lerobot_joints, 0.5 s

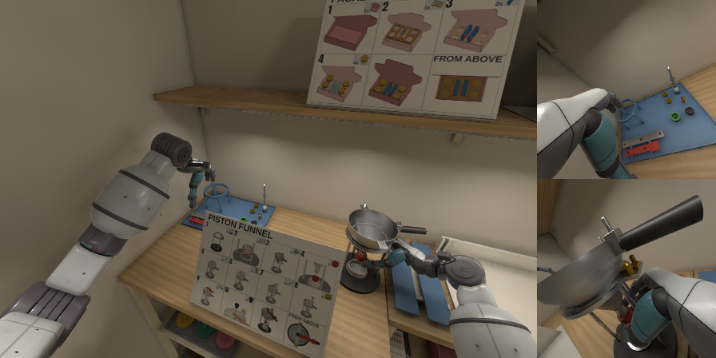R joints 18 26 9 96 82 -68 12, 647 -269 94, -4 88 -47, 100 4 0, 36, tips 22 30 153, 31 89 155, 6 85 154. L joints 52 36 -21 97 33 -89 18, 780 331 228, 0 7 -100, -100 3 1, 119, tips 22 30 142, 30 -146 143, 5 -146 144. Torso joints 553. Base. Camera 139 9 695, 85 9 -52, 10 -99 0
{"right_j1.pos": 18.4, "right_j2.pos": 25.6, "right_j3.pos": 8.5, "right_j4.pos": 95.7, "right_j5.pos": 82.0, "right_j6.pos": -68.3, "right_j7.pos": 12.0, "right_grip.pos": 31, "right_thumb_x.pos": 21.8, "right_thumb_y.pos": 30.2, "right_thumb_z.pos": 152.7, "right_index_x.pos": 30.8, "right_index_y.pos": 88.8, "right_index_z.pos": 154.6, "right_middle_x.pos": 5.9, "right_middle_y.pos": 85.1, "right_middle_z.pos": 154.0, "left_j1.pos": 52.4, "left_j2.pos": 36.0, "left_j3.pos": -21.3, "left_j4.pos": 97.2, "left_j5.pos": 33.5, "left_j6.pos": -89.2, "left_j7.pos": 17.8, "left_grip.pos": 100, "left_thumb_x.pos": 21.6, "left_thumb_y.pos": 30.4, "left_thumb_z.pos": 141.8, "left_index_x.pos": 29.8, "left_index_y.pos": -146.1, "left_index_z.pos": 143.0, "left_middle_x.pos": 5.3, "left_middle_y.pos": -146.1, "left_middle_z.pos": 144.4, "t1.pos": 552.8, "forward.pos": 0.0, "left.pos": 0.0, "turn_left.pos": 0.0}

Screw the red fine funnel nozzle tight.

{"right_j1.pos": 10.6, "right_j2.pos": 20.7, "right_j3.pos": 11.1, "right_j4.pos": 107.3, "right_j5.pos": 64.3, "right_j6.pos": -56.0, "right_j7.pos": 29.0, "right_grip.pos": 32, "right_thumb_x.pos": 21.9, "right_thumb_y.pos": 29.7, "right_thumb_z.pos": 152.7, "right_index_x.pos": 29.8, "right_index_y.pos": 87.5, "right_index_z.pos": 154.9, "right_middle_x.pos": 5.9, "right_middle_y.pos": 87.5, "right_middle_z.pos": 154.3, "left_j1.pos": 52.4, "left_j2.pos": 36.1, "left_j3.pos": -21.2, "left_j4.pos": 97.2, "left_j5.pos": 33.5, "left_j6.pos": -89.2, "left_j7.pos": 17.8, "left_grip.pos": 100, "left_thumb_x.pos": 21.0, "left_thumb_y.pos": 30.1, "left_thumb_z.pos": 141.5, "left_index_x.pos": 29.8, "left_index_y.pos": -145.9, "left_index_z.pos": 143.1, "left_middle_x.pos": 5.3, "left_middle_y.pos": -146.0, "left_middle_z.pos": 144.4, "t1.pos": 552.7, "forward.pos": 0.0, "left.pos": 0.1, "turn_left.pos": 0.0}
